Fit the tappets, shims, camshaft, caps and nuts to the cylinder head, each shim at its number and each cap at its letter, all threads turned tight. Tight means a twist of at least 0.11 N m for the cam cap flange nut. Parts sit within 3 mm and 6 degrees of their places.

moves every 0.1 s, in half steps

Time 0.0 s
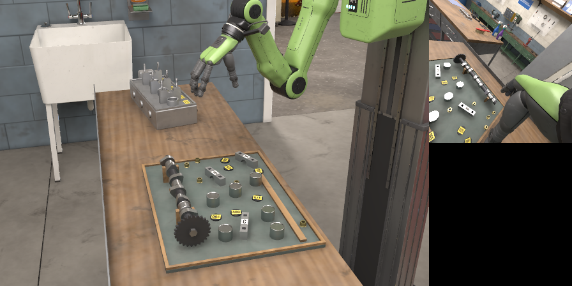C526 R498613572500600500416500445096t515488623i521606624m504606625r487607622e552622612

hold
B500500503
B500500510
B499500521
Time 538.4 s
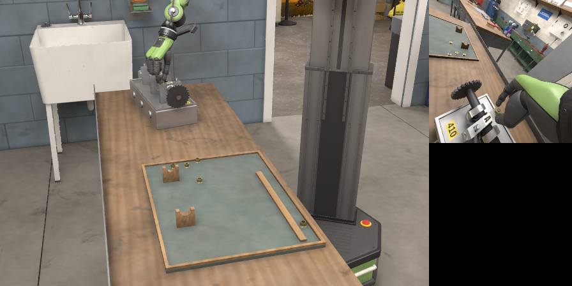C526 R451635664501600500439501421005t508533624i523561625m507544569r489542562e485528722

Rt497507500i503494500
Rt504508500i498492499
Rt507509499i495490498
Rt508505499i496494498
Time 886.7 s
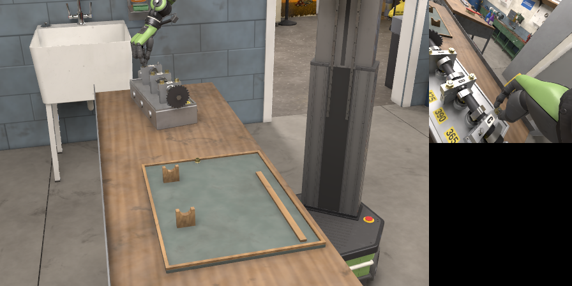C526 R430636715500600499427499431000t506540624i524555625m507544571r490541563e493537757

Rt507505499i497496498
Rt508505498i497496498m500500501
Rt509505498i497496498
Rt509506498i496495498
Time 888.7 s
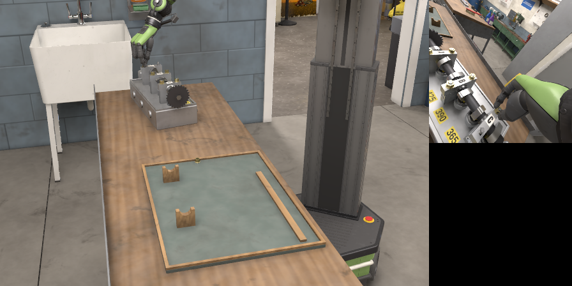C526 R431636715500600499428499431000t505540624i524554625m507544572r490541564e493537757

Ri497497498
Rt509505498i497497498
Rt509506498i496496498
Rt510507497i496495498
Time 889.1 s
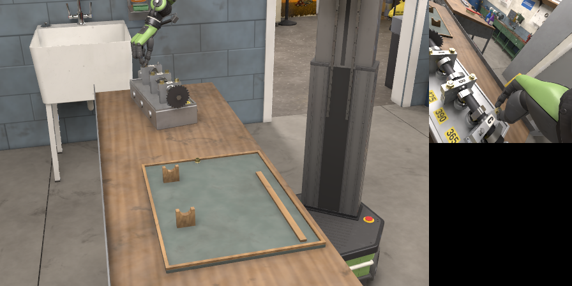C526 R431636714500600499428499431000t508537624i521557625m507544572r490541564e493537757

Ri496494498
Rt509508497
hold
Rt501503499i500497499
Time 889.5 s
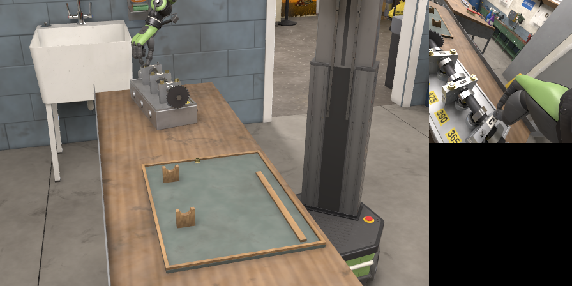C526 R431636714500600499428499431000t517538624i516558625m507544572r490541564e493537757

Rt499497500i499503500
Rt500493500i499507500
hold
Rt499496500
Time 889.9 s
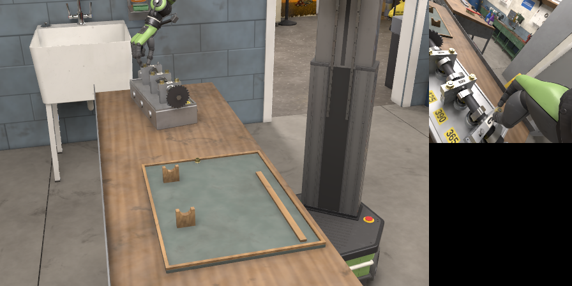C526 R430636714500600499428499431007t517532624i515564625m507544572r490541564e493537757

hold
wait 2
Rt500499500i500499500m500500501r500500501
Rt499499501m499500502r500499502
hold
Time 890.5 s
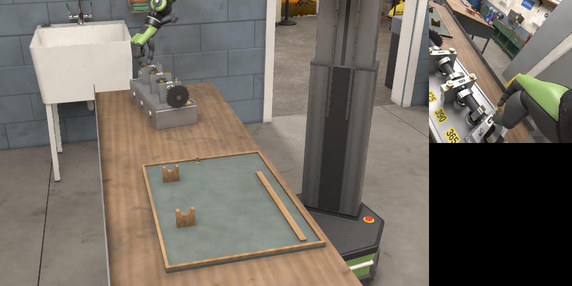C526 R431636715500600499427499431009t516531624i515564625m507544573r490541565e493537757

R500494500
R500482500e500482500
R501468498e500468500
R503462500e500460500
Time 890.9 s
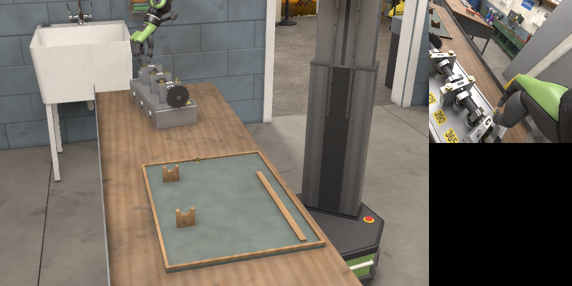C526 R430632714500600499428499431009t515530625i515564625m506544574r490540566e493534757

R503468500e500468500
R502484501e500484500
hold
hold
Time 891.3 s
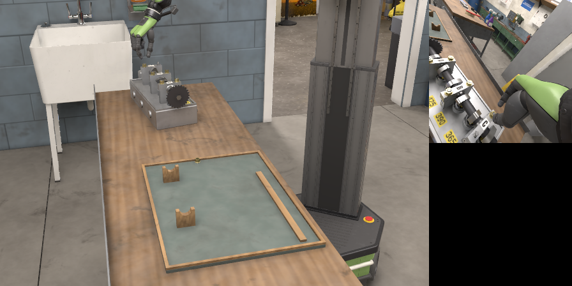C526 R431628715500600499428499431009t515530625i515564625m506544574r490540566e493529757

hold
hold
B500500501
B502500507
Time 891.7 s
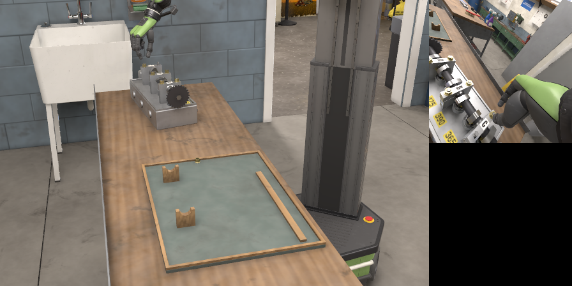C526 R431628714500600499428499431009t515530625i515564625m506544574r490540566e493529757

B506500518
B511500532
R499500492 B515501545
R501500490 B518501556
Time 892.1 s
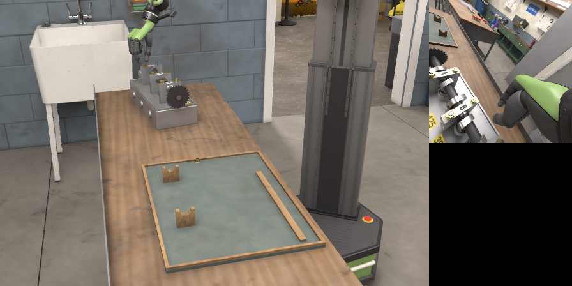C526 R431628695500600499434499425009t515530625i515564625m506544574r490540566e490529742

R502500491 B521501564
B523501570
B524502575
R503498497 B525502578
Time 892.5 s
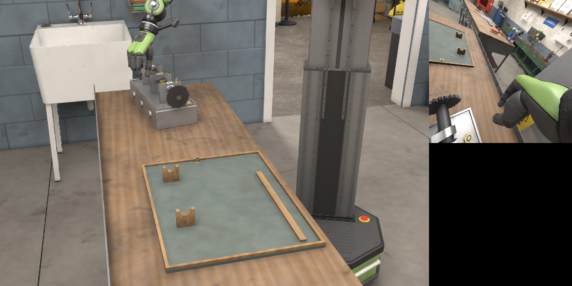C526 R439628648500600499450499413009t515530625i515564625m506544574r490540566e487529706

B526502577
B525502573
B523502569
R500498503 B520501561
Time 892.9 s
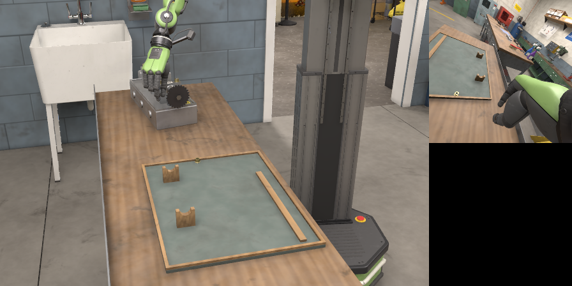C526 R458628600500600499470500405009t515530625i515564625m506544574r490540566e492529667

B517501552
B513501541
R499500504 B509501529
B505501515
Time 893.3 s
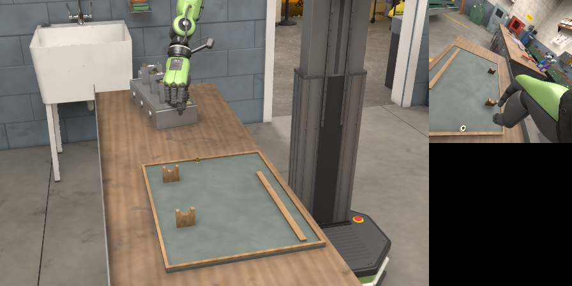C526 R474628575500600499483500402009t515530625i515564625m506544574r490540566e499529646

R496500507
hold
R497498503
hold
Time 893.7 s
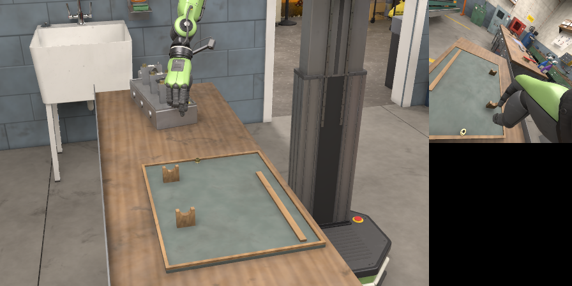C526 R475628574500600499483499401009t515530625i515564625m506544574r490540566e499529645

hold
hold
hold
hold
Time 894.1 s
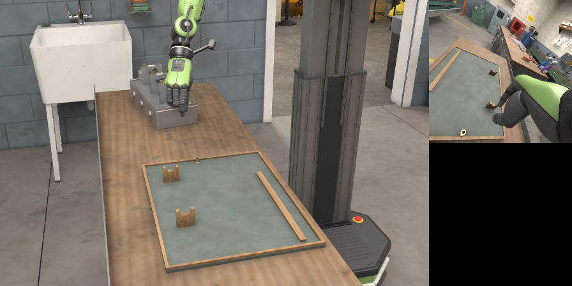C526 R475628574500600499483499401009t515530625i515564625m506544574r490540566e499529645

B500500500
Rt500495500i499506501
Rt500483502i499514502
Rt500471501i499531501
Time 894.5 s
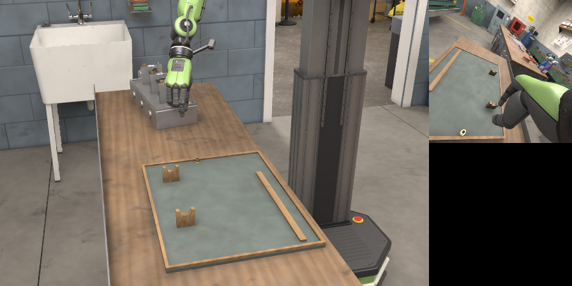C526 R475628574500600499483499401017t515525625i515569627m506544574r490540566e499529645

Rt500467499i499534498
Rt501476497i501520498
Rt500486497i501514496
Rt500492498
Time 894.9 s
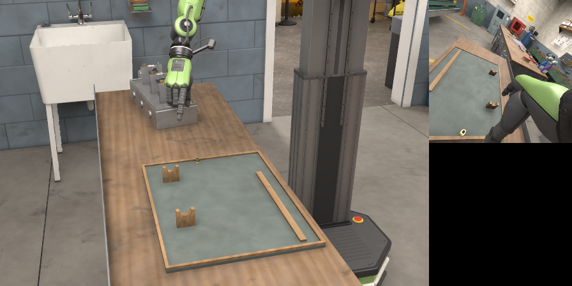C526 R475628574500600499483499401064t515493624i515600625m506544574r490540566e499529645

Ri500506498
hold
hold
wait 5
R502500501i500498501
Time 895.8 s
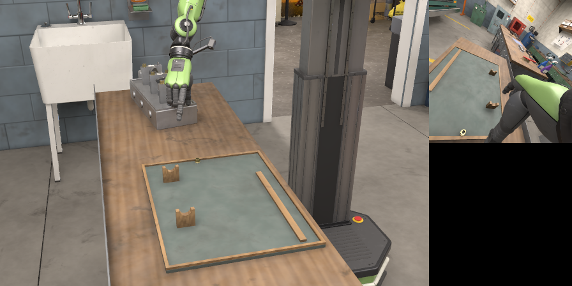C526 R475628574500600499483499401072t515488623i515606623m506544574r490540566e499529645

R512502508504494493500t500508501i500484502
R524502515505486485500t500511501i500482498
R529502522506484481500t500513501
R527502523506484481500t500511497i500489486
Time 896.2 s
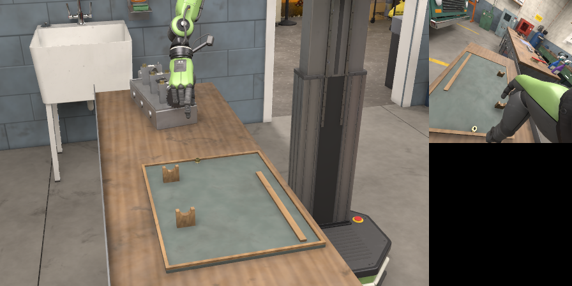C526 R480629578511599503493504400051t515500624i515587622m506544574r490540566e499530646

R523500520505486485500t500511491i501489485
R518498513503490490500t500513483i501489487
R510498506502496494500t501510485i502490494
Rt501511490i501491499
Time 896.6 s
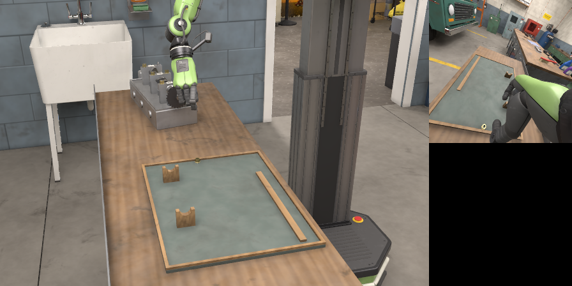C526 R483629580517598506499506400029t516515609i517573607m506544574r490540566e498531647

Rt501511496i501495500
Rt501510499i500495500
Rt500500499i500498499r500500499
R500502500t500496500i500498500
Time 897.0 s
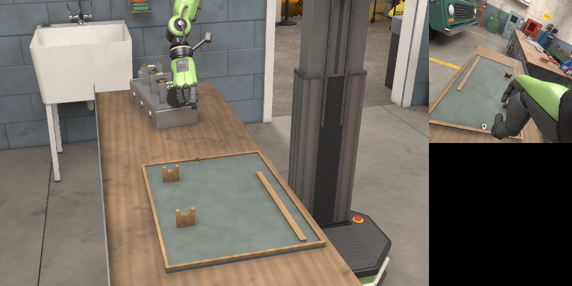C526 R483629580517598506499506400017t517524606i517568608m506544574r490540566e499531647

R500510500t500499500i500499500e500510500
R500522500t500502500e500522500
R500536500t500504500r500500501e500536500
R500548500t500503500e500544500
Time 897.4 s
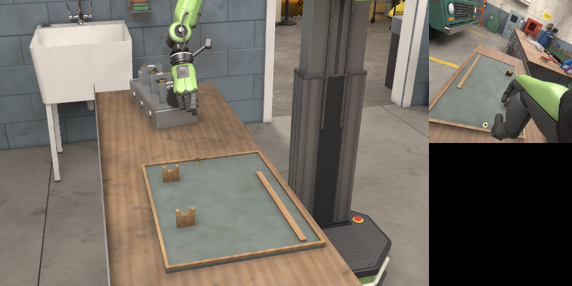C526 R483633580517598506499506400017t517524606i517567608m506544574r490540566e498535647

R500558500t500502499i500497499m500500499r500501500e500548503
R498556499t500504498i501495498m500500497r500500497e499548502
R500552497t500501500i500499500m500499500r500501500e499546502
R500550497t500503500i500498500m500499500r500500499e500544500
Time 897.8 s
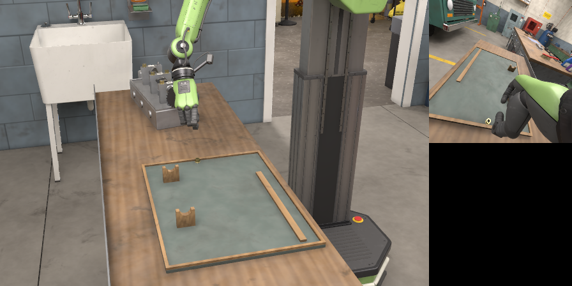C526 R483646580516599506498506400012t517527606i518564607m506543573r490540565e498546647

R500548497t500500501i499503501m500500502r500500502e500544500
R498548496e500544500
R498548496e500544500
R498548496e500544500
